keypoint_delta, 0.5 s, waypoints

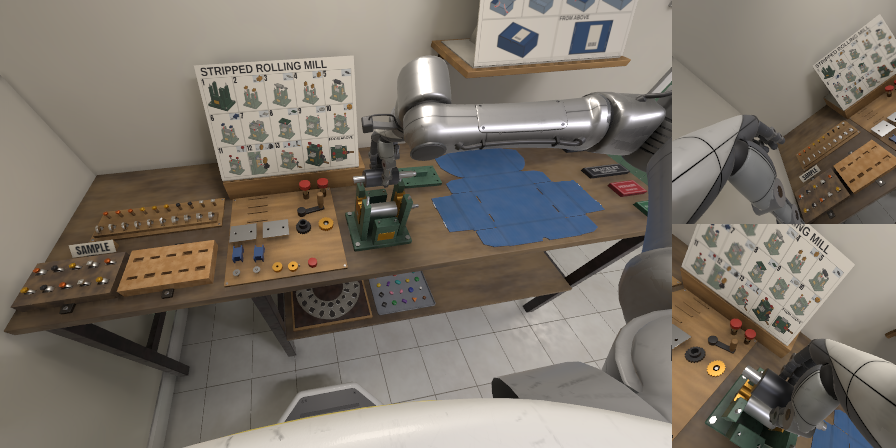R 107 410 471, 3 98 -20, -17 20 97, 35, tips 14 25 134, 25 76 135, 6 76 135, -11 47 60. L -569 158 218, 0 100 0, 16 0 -99, 104, tips 9 10 133, 25 -112 135, 6 -113 135, -11 -113 131. Base. Head -9 51. Camera 604, 0 78 62, 100 0 0

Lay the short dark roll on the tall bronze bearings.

R514510500499503513504497484t501544481i499477493m499476490r500500500 L499500501 B500500500
